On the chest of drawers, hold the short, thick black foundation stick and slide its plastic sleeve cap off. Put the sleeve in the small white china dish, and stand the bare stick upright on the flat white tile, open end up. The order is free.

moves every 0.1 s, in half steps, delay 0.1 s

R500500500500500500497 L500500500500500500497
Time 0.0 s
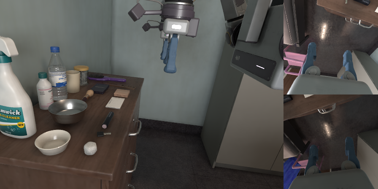C522 R524529420500600500510500599072e574443447 L517522346500600500510500599072e575438335

R498502498498502502500 L498502502500504500500
R492502496494504504495 L492506504500508500495
R484506495486506508500 L484512511500516500500
R474510491480510513497 L476518515500526500497
R466514489475514517500 L469524521500536500500
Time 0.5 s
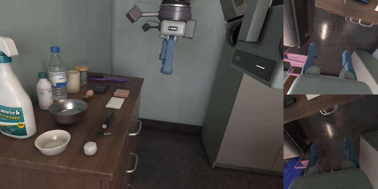C522 R522530420496600494513507599064e573444450 L515523347500600500519500598064e572439337

R458514487469518521497 L465530523500542500497
R454514485465520523500 L461532525500544500500
R454514485465520523500 L459534527500544500500
R453516483465520523500 L459532527500546502500
R454516485465520525495 L459532525502546502495
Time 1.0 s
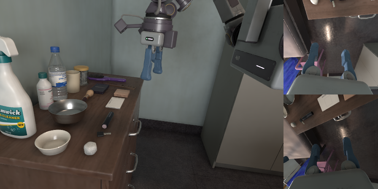C522 R512533416478594472524533592061e569449460 L507530353501600500549500587061e562444342

R454516485465520525500 L461532525502546502500
R454514485463520525497 L461534525500546500497
R454514485463520525500 L459534527500546500500
R454514485463520525497 L459532527500546502497
R454514487465520525500 L459532527500546502500
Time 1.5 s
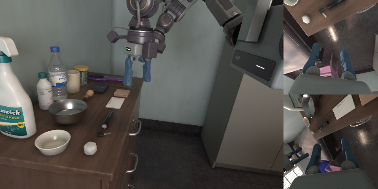C522 R502536413457578454528559575051e564457469 L498537359501600500576500565051e553451347

R454512487465520523497 L459532525500546502497
R454512487465520523500 L459534525500546500500
R454512487465520525500 L459532525500546500500
R454514487465520525500 L459532525502546502500
R454512487463520525495 L461532525502546502495
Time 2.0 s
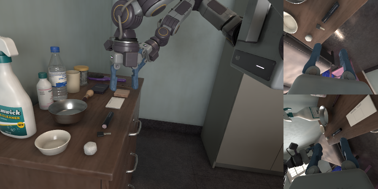C522 R492539410438556445525581553048e557468475 L489544364501600500594499535048e546460351

R454512489463520525500 L459534527500546502500
R454512489463520525500 L459534525500544502500
R456512491467520523500 L461532525500544500500
R460512491469520521500 L463528523500540500500
R468508493473516519500 L469524519500534502500
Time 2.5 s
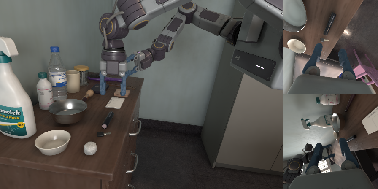C522 R482541408423530444516595528043e551484476 L481551370501600500600499503043e539472354

R476508497478512515500 L476518515500524502500
R486504498 L486512508502516502500
hold
R498500498498502502500
L500500500500500500500
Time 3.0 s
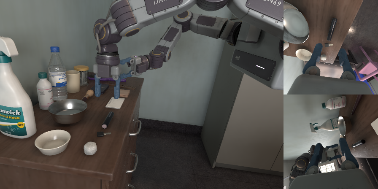C522 R479542407418519446511598518043e549491475 L478554372500600500600500490043e537477354

hold
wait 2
R500506500 L500506500
R500520500e500522502 L500520498e500518500
R500538500e500540502 L500538498e500536500
R502554500e500554500 L500554500e500550500
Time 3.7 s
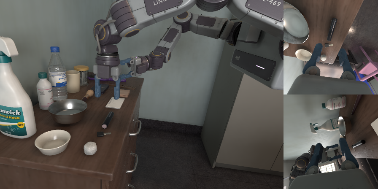C522 R479544407418519446511598518043e548494475 L478556372500600500600500491043e537480354

R502558500e498556498 L500558500e500554502
R500554500e498552498 L500552500e500550502
R498544500e500546500 L500544500e502544500
R500530500e502534502 L500530500e504536500
Le504520498
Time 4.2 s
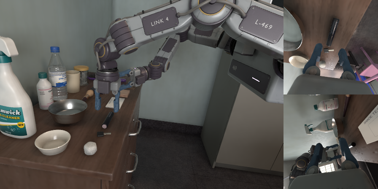C522 R479556407418519446511598518043e548505475 L478567372500600500600500491043e537490354

hold
hold
hold
hold
L500510500
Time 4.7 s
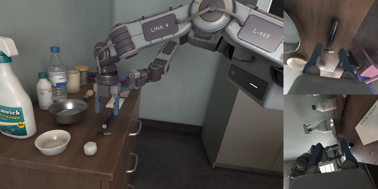C522 R479557407418519446511598518043e549506475 L478568372500600500600500491043e537491354

L498520500
L498536498
L496546496
L498546496
L498540498498502500500
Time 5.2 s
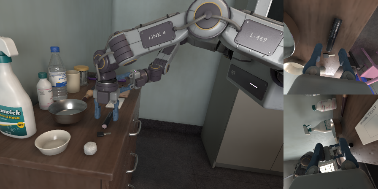C522 R479557407418519446511598518043e549506475 L477575371500600500600500491043e535496354

L498528500
L498518500
L500508500500500502500
hold
hold
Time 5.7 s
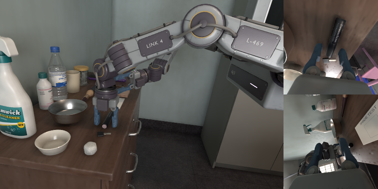C522 R479557407418519446511598518043e549506475 L477579371500600499599500490043e535499355

L500500500500500500460
L498500500500500500460
L500500500500500500460
L500500500
L500500500500500500463
hold
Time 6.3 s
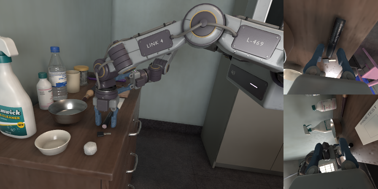C522 R479557407418519446511598518043e549506475 L477579371500600499599500490025e535499355

hold
hold
hold
hold
hold
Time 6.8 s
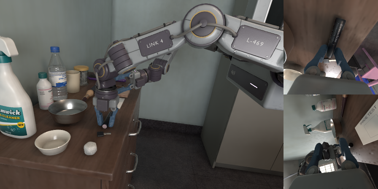C522 R479557407418519446511598518043e549506475 L477579371500600499599500490018e534499355

hold
R496502500498500502500 L500490500502496498500
R494502498496500502500 L502478502502490496500
R490504496494502504500 L502464506504480492500
R488504494492504506500 L502458512506472490500
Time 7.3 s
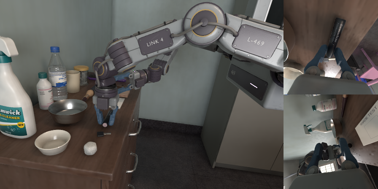C522 R478557407418517446510598516043e548507475 L477576371502600501600498495018e535497354

R488506496492504506500 L505460518508466486500
R490504496 L507468526507460484500
R494502498496502502500 L507476530509458482500
R498502500 L507480534509456482500
L507482532509456482500
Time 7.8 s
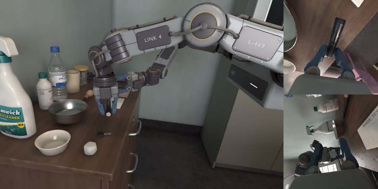C522 R476558407416513447508599512043e547511473 L478569377512599508596486523018e533499351

L507482534509456482500
L507482534509456482500
L505482534509456482500
L505482532507456484500
L505482534507458484500
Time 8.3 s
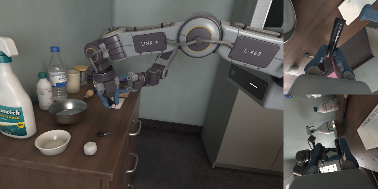C522 R476558407416513447508599512043e547511473 L480565384520596520581472552018e532503350

L507482534509458484500
L507484534509458482500
L505482532509458484500
L505484528508462486500
L503488522506472488500
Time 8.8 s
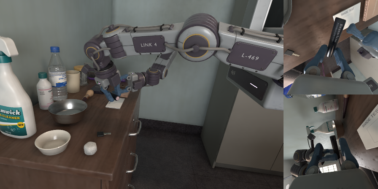C522 R476558407416513447508599512043e547511473 L481561391524592532557460572018e532504350

L503492516504480492500
hold
hold
hold
hold
R496500492
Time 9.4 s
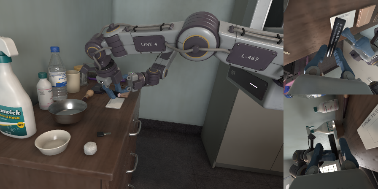C522 R476558406416513447508599512043e547511473 L481560393524590536549457576018e532503350

R489502484
R483506471
R477508463
R477508461
R479506467
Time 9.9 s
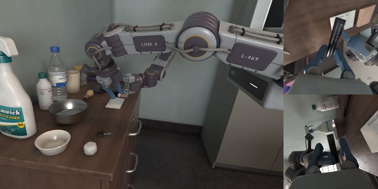C522 R473559401416513447507599512043e545513468 L481560393524590536549457576018e532503350

R485504474
R489504484
hold
hold
hold
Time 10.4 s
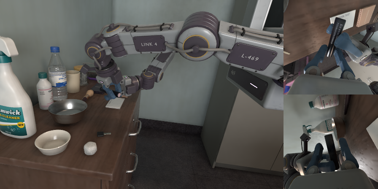C522 R470560397416513447508599512043e543514465 L481560393524590536549457576018e532503350

R500500500500500500460
R500500500500500500460
R500500500500500500460
R500500500500500500463
hold
hold
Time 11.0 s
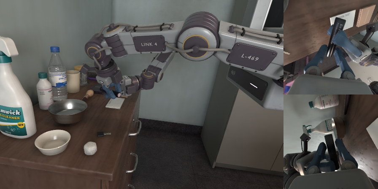C522 R470560397416513447508599512019e543514465 L481560393524590536549457576018e532503350

hold
hold
hold
hold
L502498500
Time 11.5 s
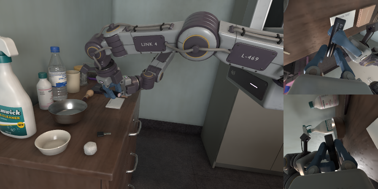C522 R470560397416513447508599512018e543514465 L481560393524590536549457576018e532503350

L506500498
L512500492
L520500487
L527498481
L533498479
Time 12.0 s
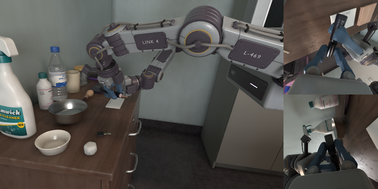C522 R470560397416513447508599512017e543514465 L484560392524590536549457576018e532498346

L529498481
L524498485
L514500492500500498500
hold
hold
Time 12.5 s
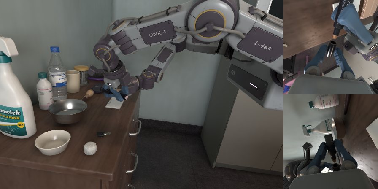C522 R470560397416513447508599512017e543514465 L489560388524590536549457576018e533492341

L500500500
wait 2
R500500500496500496500 L496498494500498502500
R502500504492502492500 L492498488
R502502508483504485500 L483496477498496504500
R504504512479508479500 L477496467496494504500
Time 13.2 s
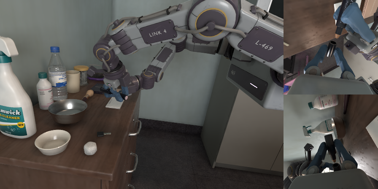C522 R471560398416514448512599507017e544514465 L488560387523590536548457576018e533492340

R504504514473508473500 L471496459494490506500
R505504516469510469500 L466498453492488508500
R505504518467510469500 L464500451490486512500
R507506518467510467500 L460502449488484514500
R507506518467510467500 L458504449488482514500
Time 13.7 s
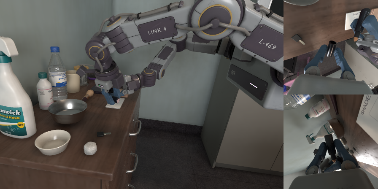C522 R472561401416521450533593484017e546515471 L481560377514593533544465583018e534491338

R507506516467510467500 L456504449488480514500
R505504516467510467500 L458506449489480516500
R507504516467510467500 L458506451489480516500
R507506518467510467500 L458506451487480516500
R507508518469510467500 L456506451487480516500
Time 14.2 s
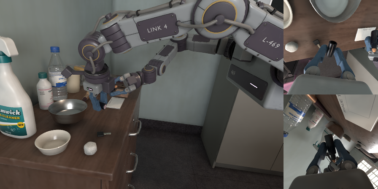C522 R473562405418528450551575459017e548515476 L471561366499597526534476591018e534491336

R507510518469510467500 L456506449487480516500
R507510518467510467500 L456506449489480516500
R507514520467512467500 L458506449489480516500
R507516520467512467500 L458506449489480516500
R509518520467510467500 L458506449487480516500
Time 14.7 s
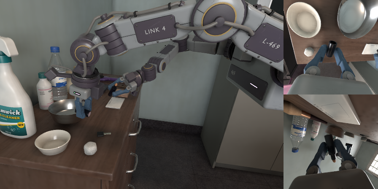C522 R475564409422536448563548439017e551517480 L462562355484597516522488597018e533493336

R509516520467510469500 L458508451488480514500
R509516520467510469500 L460510453488482514500
R507516520469510469500 L463512457490482514500
R507516520469510469500 L467514461490486512500
R507514518473508471500 L473516467492488510500
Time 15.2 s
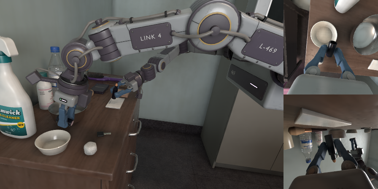C522 R476568413427540445565516426017e554519484 L454564345473596505510497599018e531498336

R506510514477506477500 L479514475494492506500
R504508510485504484500 L487512482496494504500
R502504504492502492500
hold
hold
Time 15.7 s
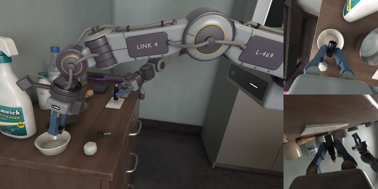C522 R477570415430542442564500423018e555520485 L451566341470595501506500600018e530501337

hold
R500502500 L498508500
R500504500 L496518500
R500510500 L492532502
R500514500 L492542502
R500514500 L492544502500500502500
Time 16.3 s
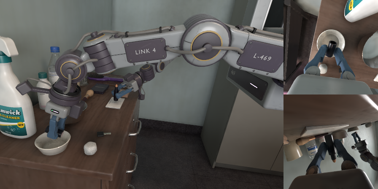C522 R477571415430542442564500423018e555521485 L450571342470595501506500600018e530506337

R502512500 L494538500
R502508500 L496526500
R500506500 L498516500
hold
hold
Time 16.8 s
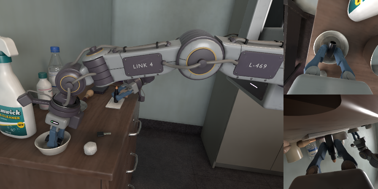C522 R477573415430542442564500423017e555522485 L449577342469595501506500600018e529512338

hold
R500502500500500500521 L500500500500500500514
L500500500500500500510
hold
hold
hold
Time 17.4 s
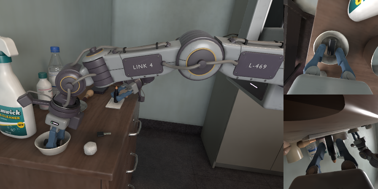C522 R477573415430542442564500423036e555522485 L449577342469595501506500600028e529512338

hold
L500498500
R506498504 L502492500
R512492510500500500505 L504482500500500500507
R523486519 L508466500
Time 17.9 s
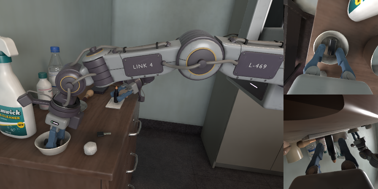C522 R478573415430542442564500423039e555522486 L449576342469595501506500600028e529510337

R531478527500500500524 L512450502500500500532
R541470535 L520436505
R549460540500500500529 L532426509500500498531
R553450544 L544422515
R553444544 L551424516
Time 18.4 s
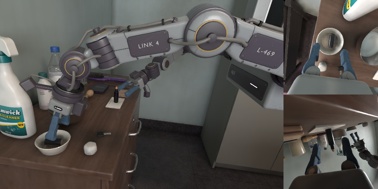C522 R486566422430542442563500423064e564517495 L453564343469595501506500600063e533493336

R545450537 L546438515
R533464527 L534456511
R518480513 L520476507
L508488502
L502496500
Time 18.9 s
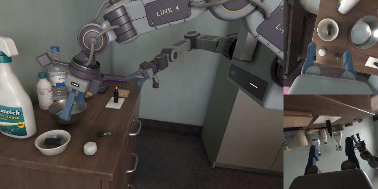C522 R494558428430542442564500423072e572513501 L461553345469595501506500600072e538482334

L500498500500500500500
L500500500
hold
hold
hold
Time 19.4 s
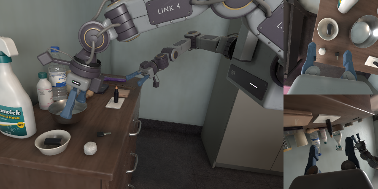C522 R494558428430542442564500423072e572513501 L461553345469595501506500600072e538482334

hold
hold
hold
hold
hold
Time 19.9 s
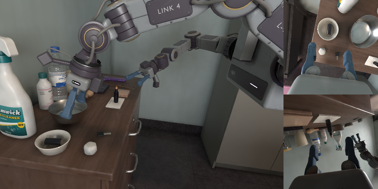C522 R494558428430542442564500423072e572513501 L461553345469595501506500600072e538482334

done
